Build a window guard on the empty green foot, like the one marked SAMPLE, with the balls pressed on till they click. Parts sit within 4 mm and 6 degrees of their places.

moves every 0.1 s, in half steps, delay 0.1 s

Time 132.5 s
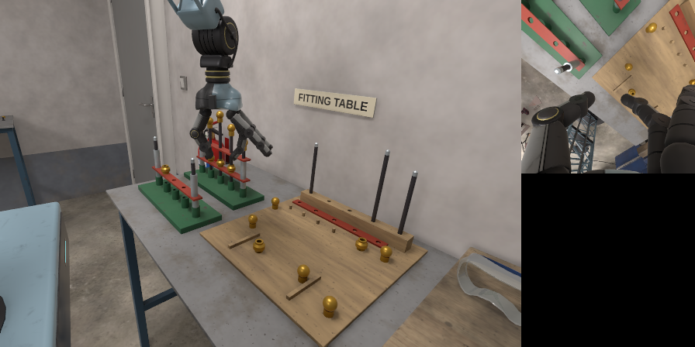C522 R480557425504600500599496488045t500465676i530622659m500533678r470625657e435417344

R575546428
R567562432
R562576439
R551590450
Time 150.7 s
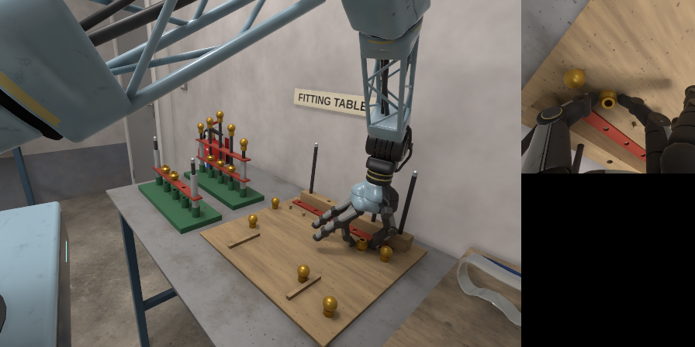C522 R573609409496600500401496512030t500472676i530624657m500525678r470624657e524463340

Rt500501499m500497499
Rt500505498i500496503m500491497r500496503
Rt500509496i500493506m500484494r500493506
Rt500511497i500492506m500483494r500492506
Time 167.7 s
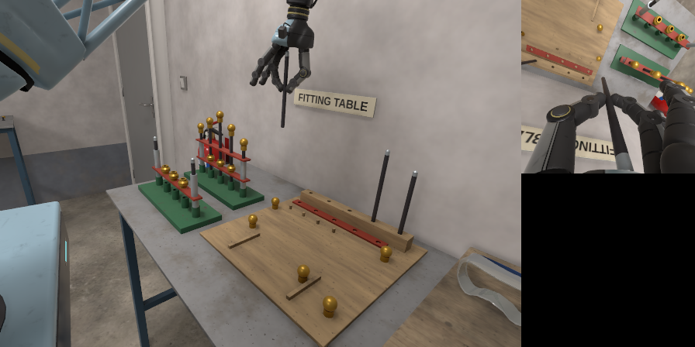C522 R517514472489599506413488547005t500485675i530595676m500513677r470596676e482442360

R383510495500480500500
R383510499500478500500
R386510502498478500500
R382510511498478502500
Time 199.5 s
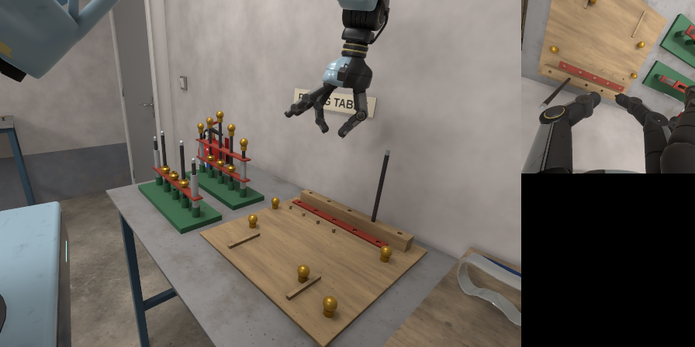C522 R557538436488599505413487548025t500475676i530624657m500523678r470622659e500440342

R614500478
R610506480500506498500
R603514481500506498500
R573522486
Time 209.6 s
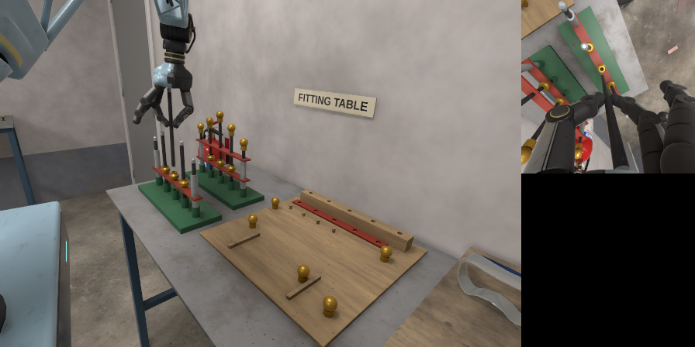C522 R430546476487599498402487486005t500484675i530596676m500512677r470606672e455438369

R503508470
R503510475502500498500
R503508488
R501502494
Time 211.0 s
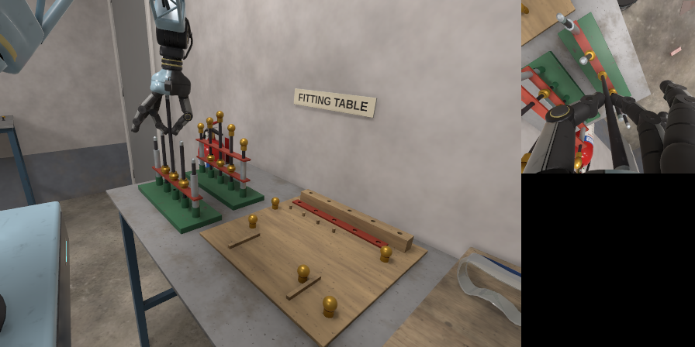C522 R430550470489599499402489486005t500484675i530596676m500512677r470606672e455436366

R500512500
R500526500
R500532500
R500522500
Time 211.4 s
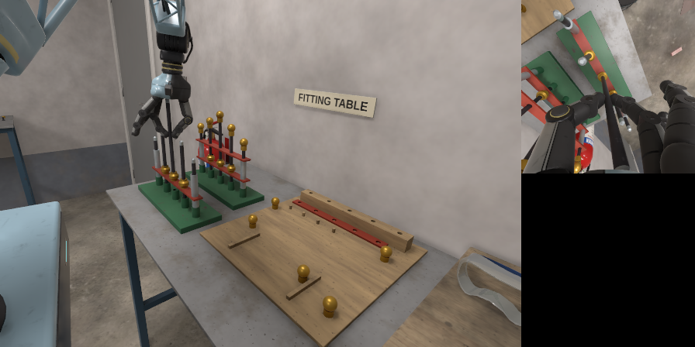C522 R430554470489599499402489486005t500484675i530595676m500512677r470606672e455437367

R500516498
R500514498
hold
hold
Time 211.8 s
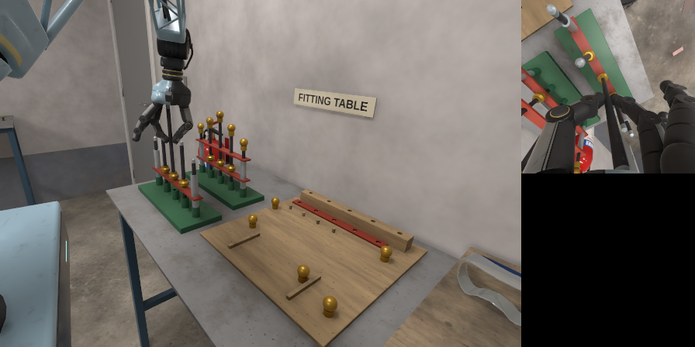C522 R430558470489599499402489486005t500484675i530596676m500512677r470606672e455438369

hold
R502498500
hold
hold
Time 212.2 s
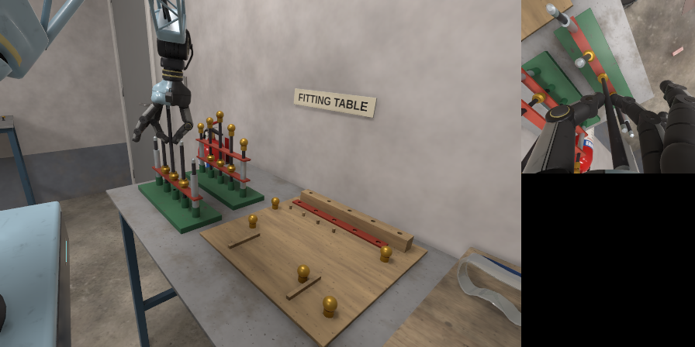C522 R430558470489599499402489486005t500484675i530596676m500512677r470606672e455438369

R500512498
R502528498
R502538500
R502534500
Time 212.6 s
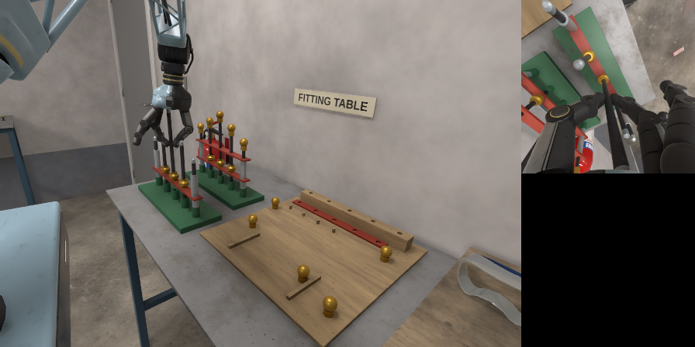C522 R430562470489599499402489486005t500484675i530596676m500512677r470606672e456439370

R502528498
R502526498
R502530500e493512513
R500532500t500527486i500499501m500462478
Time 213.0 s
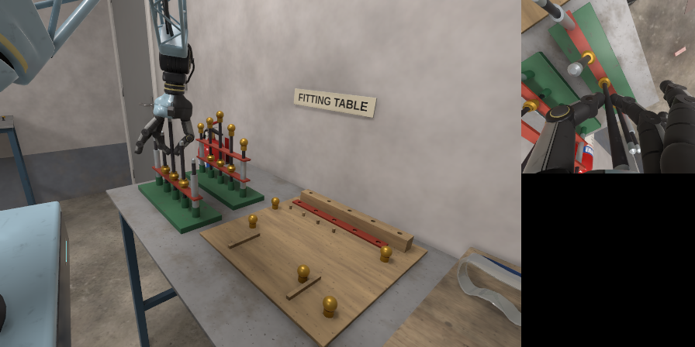C522 R431569470489599499402489486005t500484675i530596676m500512677r470606672e456442373

R500528500
R500522498
hold
hold
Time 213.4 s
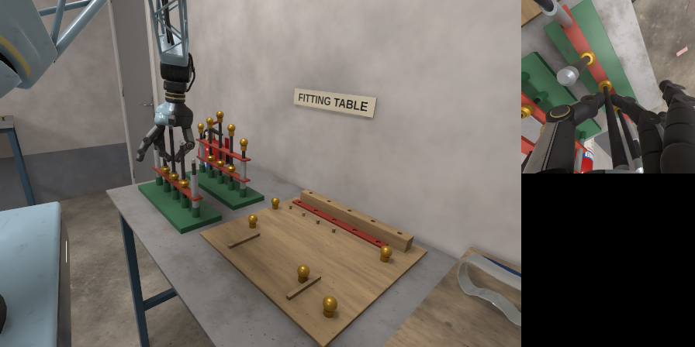C522 R431574470489599499402489486005t500484675i530595676m500512678r470606672e456444374

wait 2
R500502498t500514494m500479490r500501499
Rt500499500m500499500r500501500
Rm500501500r500501500
hold
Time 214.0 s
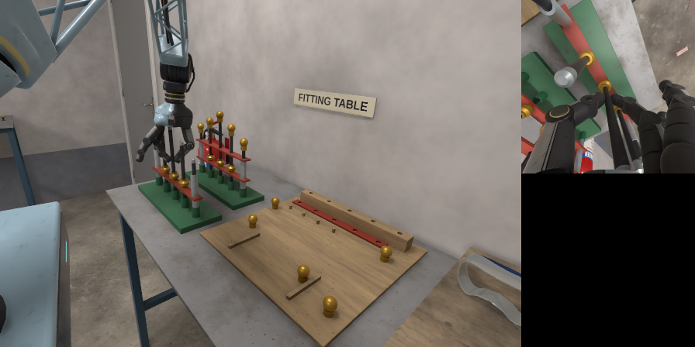C522 R431574470489599499402489486008t500483675i530595676m500513678r470605672e456444374

R500502500t500500499
Rt500499500m500500499
Rt500495500i500502499m500504500r500502499
Rt500491501i500515492m500510500r500508494
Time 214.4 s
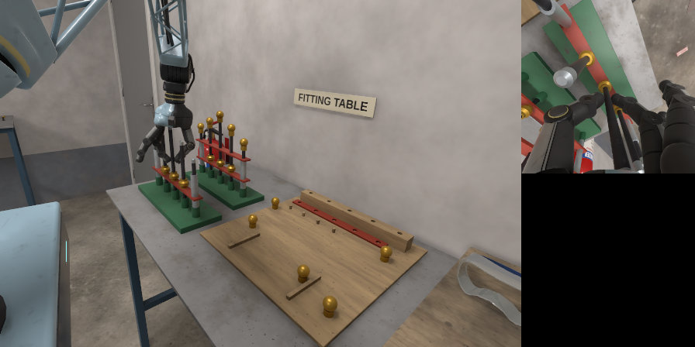C522 R431574470489599499402489486012t500481675i530595676m500516678r470606672e456444374

Rt500491501i500517491r500511492
Rt500496501i500519488m500505500
Ri500515489m500501500r500511491
Rt500501500i500512491r500509492
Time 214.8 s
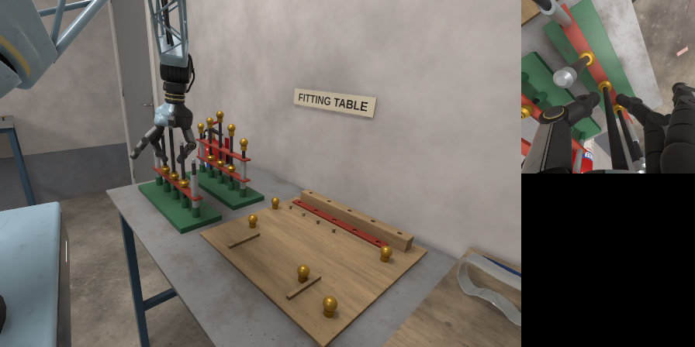C522 R431574470489599499402489486027t500474676i530614666m500524678r470616664e456444374

Ri500508494r500507494
hold
Ri500501499
Ri500501499
Ri500502498
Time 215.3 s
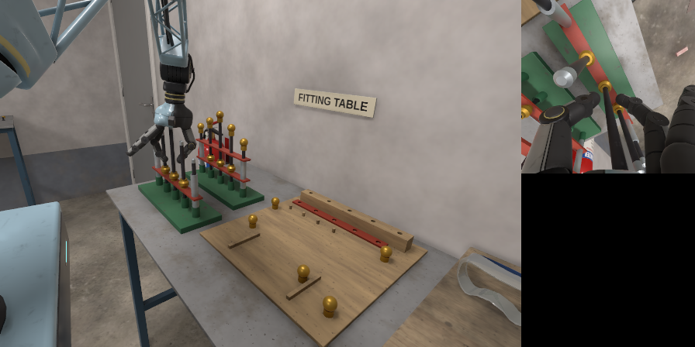C522 R431574470489599499402489486026t500474676i530623659m500524678r470624657e456444374

R500496498
R500478498
R500454500i500503497
R502424500
R502404500
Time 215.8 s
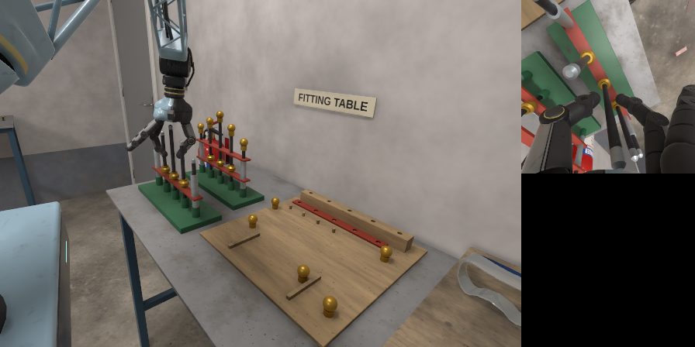C522 R430568470489599499402489486026t500474676i530622659m500524678r470624657e455442373

R500388500
R502386500
R512390497498502500500
R532400495500506500500
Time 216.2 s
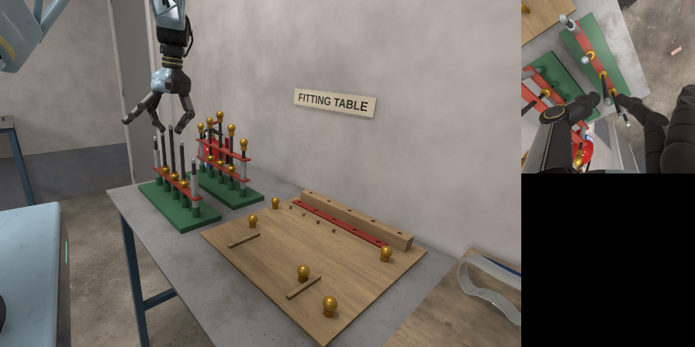C522 R431543470489599499402489486026t500474676i530622659m500524678r470624657e454434364

R563436487502514502500
R591476482502520504500
R610510480502522504500
R612524480504522502500
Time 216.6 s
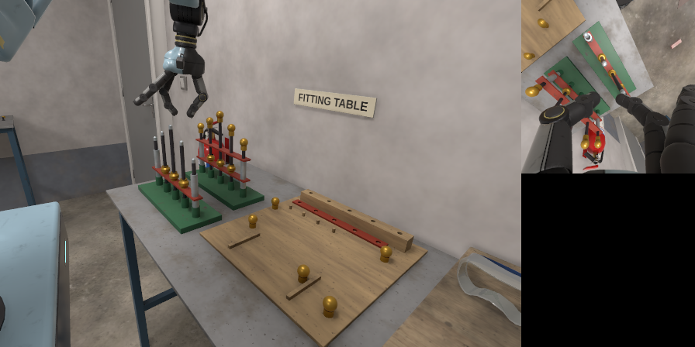C522 R447536467488599502401488498026t500474676i530622659m500524678r470624657e460429356

R610530478504524502500
R608528478506524501500
R610528478506524501500
R608528478506522501500e530498481
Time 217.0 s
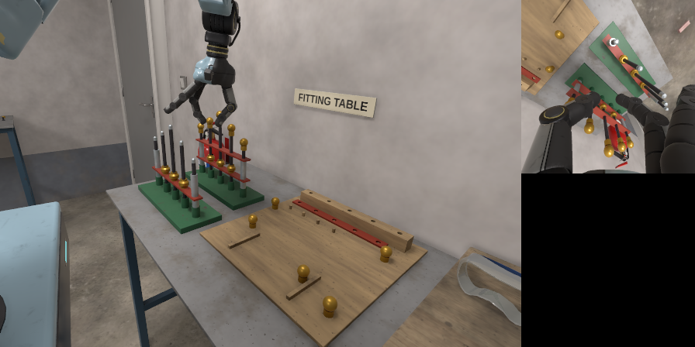C522 R467541464487599508402486512026t500474676i530622659m500524678r470624657e466428353

R608526478504522502500
R608528478504522502500
R610530478506522499500
R608528478506522499500
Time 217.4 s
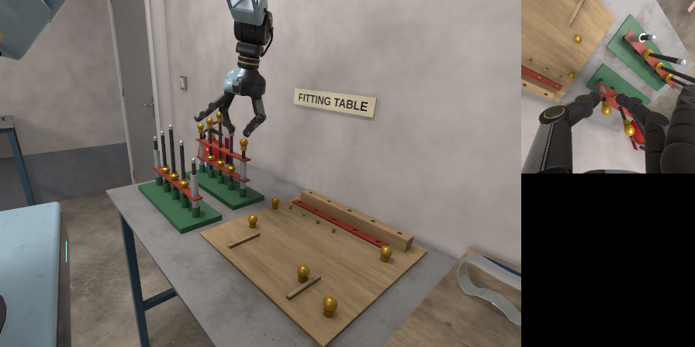C522 R489547460487598513405484527026t500474676i530622659m500524678r470624657e473429349

R606526478506524499500
R608528478506524499500
R610530478506522499500
R608528478506522499500
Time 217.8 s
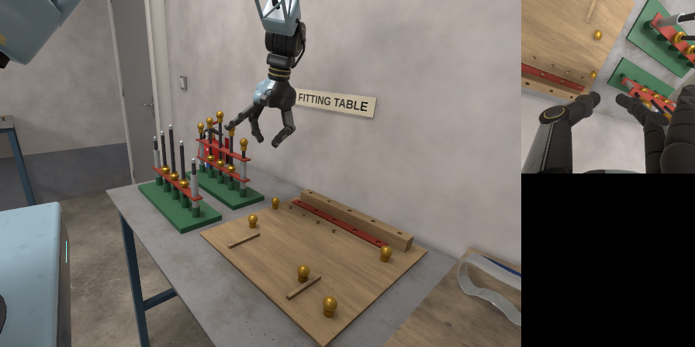C522 R514553455490598519411483543026t500474676i530622659m500524678r470624657e483432346

R609528480506522499500
R606528478506522497500
R608528478506524497500
R608528478506524497500
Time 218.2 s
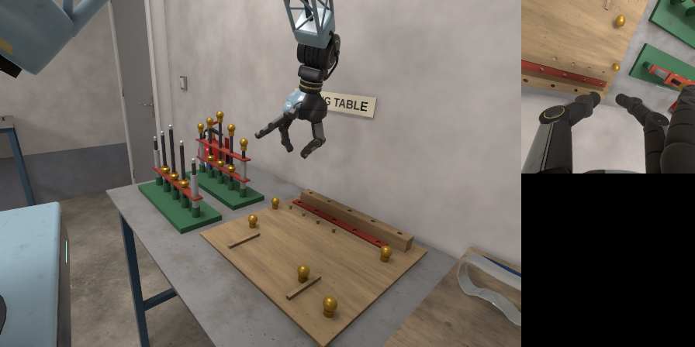C522 R535559451494597524419482556026t500474676i530622659m500524678r470624657e492436345

R606532478506522497500
R603538481506520497500
R587556483506518497500
R569578487504514498500
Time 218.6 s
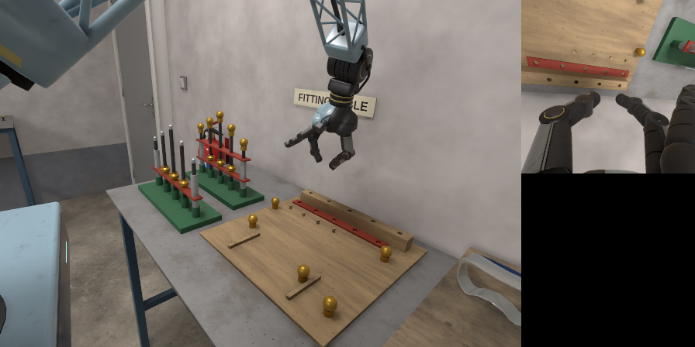C522 R556567447499596528428480566026t500474676i530622659m500524678r470624657e501443344

R539600492502508498500e533548525
R516610496e527550529
R500610498e525550529
R496602500
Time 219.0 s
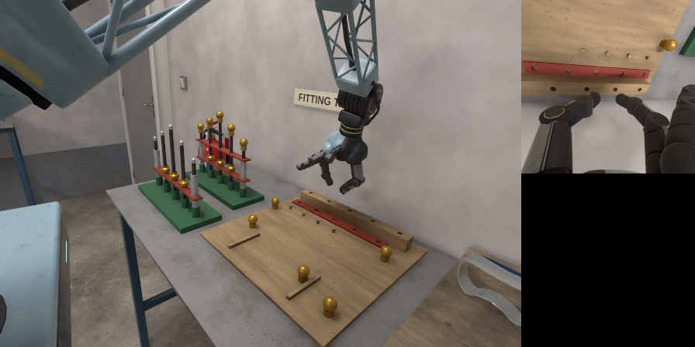C522 R561588446501596528430480569026t500474676i530622659m500524678r470624657e508453350

R498580500502502500500
R498556500
R500526498
hold
